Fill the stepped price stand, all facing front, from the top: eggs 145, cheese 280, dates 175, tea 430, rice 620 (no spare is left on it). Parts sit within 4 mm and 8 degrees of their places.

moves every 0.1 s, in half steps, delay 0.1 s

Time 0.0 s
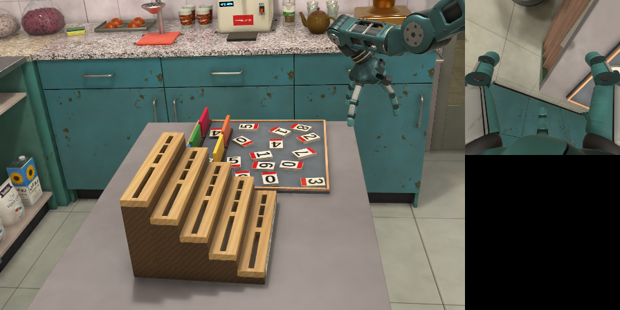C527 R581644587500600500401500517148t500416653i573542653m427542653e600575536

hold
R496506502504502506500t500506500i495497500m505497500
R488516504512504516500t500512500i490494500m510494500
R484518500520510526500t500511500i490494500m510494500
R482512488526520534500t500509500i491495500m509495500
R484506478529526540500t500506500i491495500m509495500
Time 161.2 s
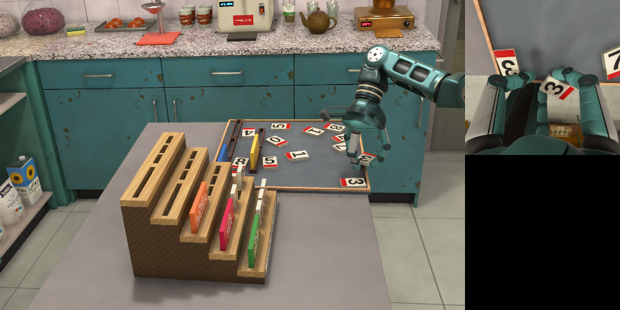C527 R564649524497600495559506580036t500478651i524514652m475514652e615593488

R409488427476464510500
R403496419474464510500
R403498417474464512500
R405500419476466512500
R413504427478470510500
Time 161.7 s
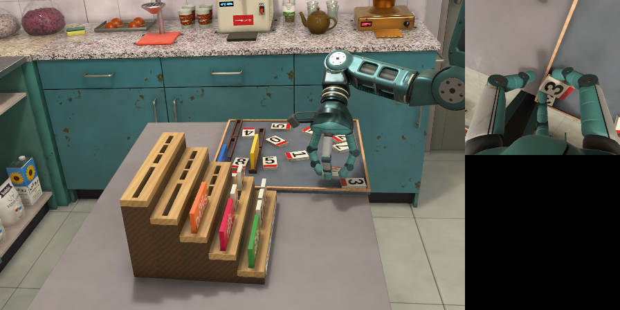C527 R540645504493596473530528591036t500478651i524514652m475514652e603592497

R437516451486480506500
R464528480494490504500
R486528498
R498520508
R502506510504500502500
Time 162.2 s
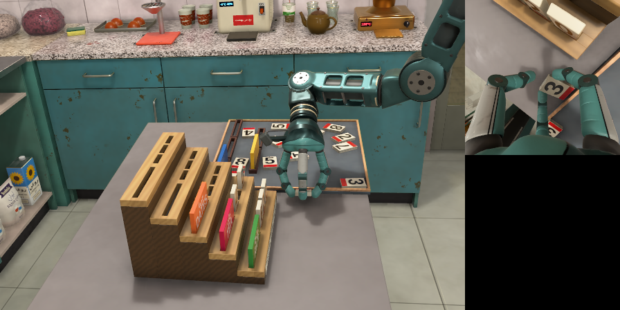C527 R526650492495592462513539591036t500478651i524514652m475514652e589589502

R502494508508500500500
R502486506516500498500
R500482510524500496500
R502482514526500496500
R504486518526500496500
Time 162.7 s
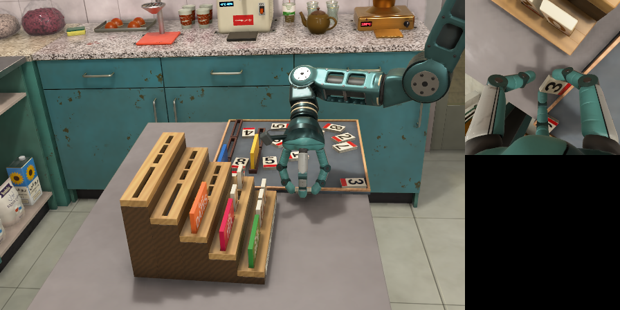C527 R526648495496596473513528595036t500478651i524514652m475514652e591590501

R504492520526500494500
R502496522526500496500
R502500520522500498500
R502502514516500498500
R502502508508500498500t500497501i498499500m503499499
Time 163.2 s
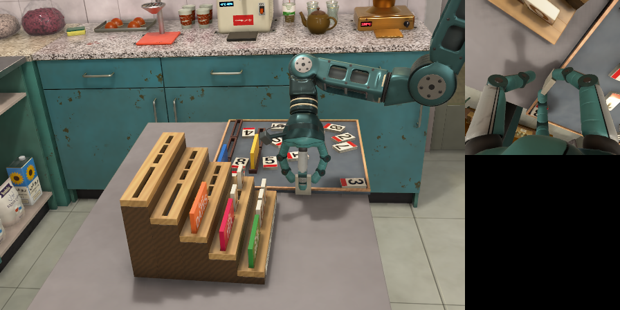C527 R527646501499600496514504599036t500478651i524514652m475514652e592590498

Rt500493501i502501500m499501500
Rt500490501i504502500m496502500
Rt500492501i504502500m496502500
hold
hold
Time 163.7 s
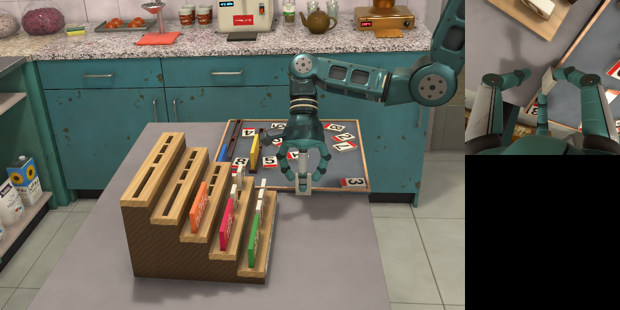C527 R527647503500600500514500599047t500468652i527516652m472516652e592590498

R502498510
R504496520
R504496524
R504496522
R502496514
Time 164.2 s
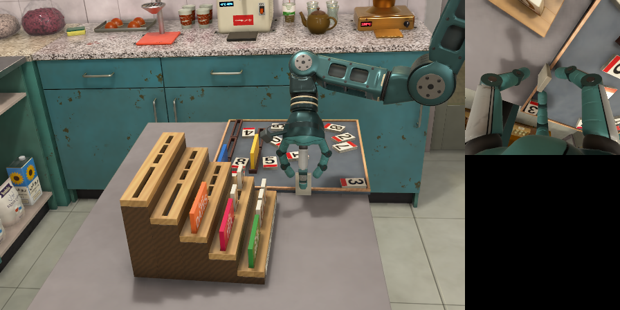C527 R528646506499600500514501599050t500467653i529517652m471517652e592590499

hold
hold
hold
hold
hold
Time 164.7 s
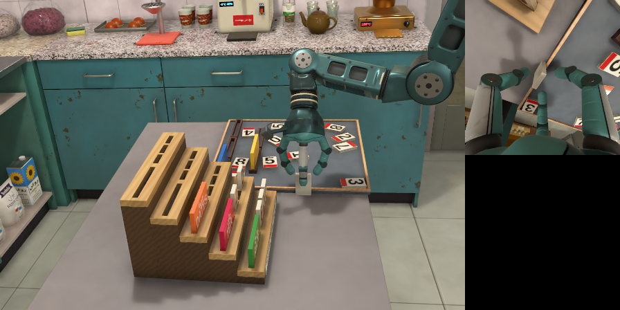C527 R528646508500600500514500599050t500467653i529517652m471517652e592590500

hold
Rt500506500i495497500m505497500
R498498498t500512500i491495500m510494500
Rt500512500i490494500m510494500
Rt500504499i496498499m504497499
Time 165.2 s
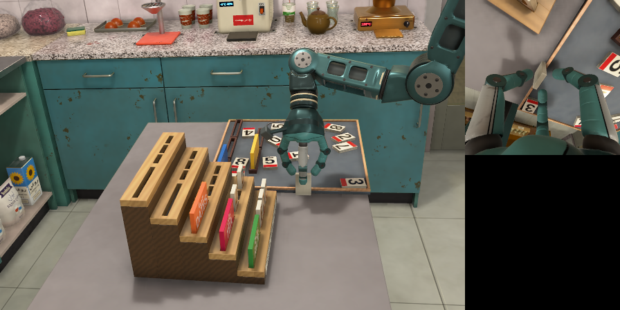C527 R528645507500600500514500599035t500475653i523513652m477513653e591590499

R500502498t500502500i499499500m501499500
Rt500504500i496498500m504498500
R500502498i497498500
Rt500505500i496498500m504498500
Rt500505500i496498500m504497500
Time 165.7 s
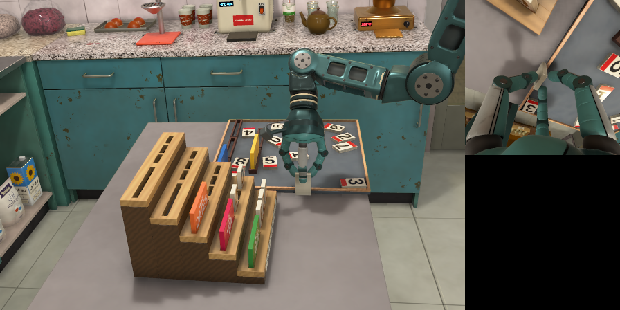C527 R528646507500600500514500599022t500482653i517510652m483510652e591590499

Rt500505500i496498500m504498500
Rt500505500i496498500m505497500
Rt500500499i496497500m500500499
Ri495497500m500500499
R500500500t500500499i495497499
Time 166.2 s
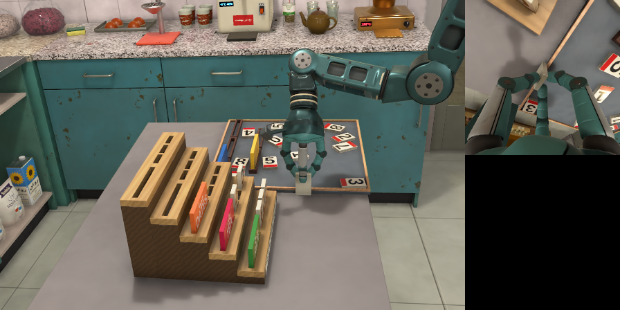C527 R528646507500600500514500599015t500485653i513508653m486508653e591590499

Rt500506498i497498498m505497498
Rt500510497i495497496m509494496
Rt500512495i491495494m512492494
R500498500m509494495
R500486500m507495496
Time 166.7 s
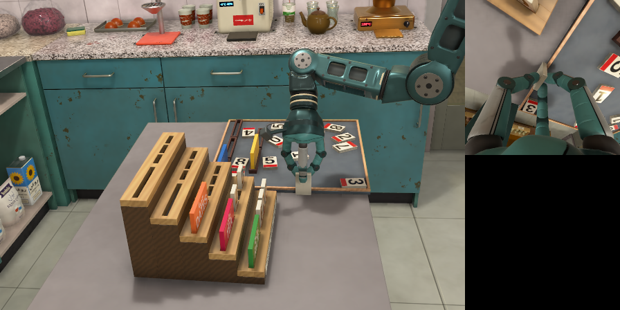C527 R528646507500600500514500599009t500485653i510506651m490506651e591590499

R500470500502498500500i493495496m506495497
R496458500504490506500i494495496m506495497
R492452498508480516500i494495496m506495497
R486462494516460532500i494495496m505495497
R482476492523442546500i494495497m505494497
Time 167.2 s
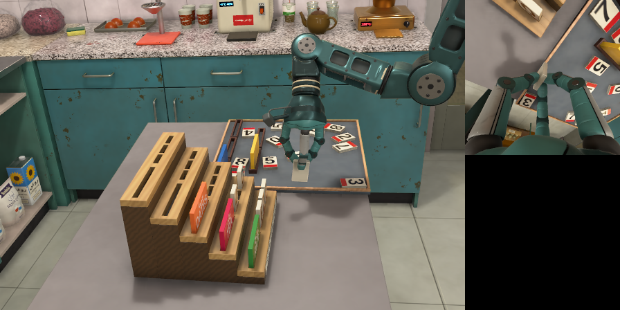C527 R526636507490599504503496600008t500485653i510506651m490506651e592590499

R482484492527432552500i495495497m505494497
R482486492529426552500i495494497m505494497
R482486492531426550500i495494496m505494496
R480486490531426548500i495494496m504494496
R480486488533424546500i495494496m504493496
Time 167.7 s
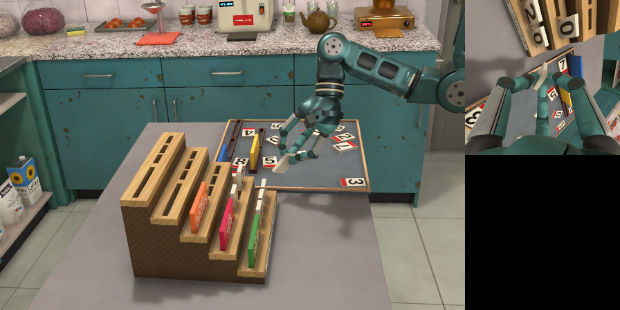C527 R520631505441580505451459577008t500485653i510506651m490506651e604593494

R480486488535424542500i492495495m508495495
R480490484540422537500
R478494480542420533500
R478496480542420529500
R478494480544420527500
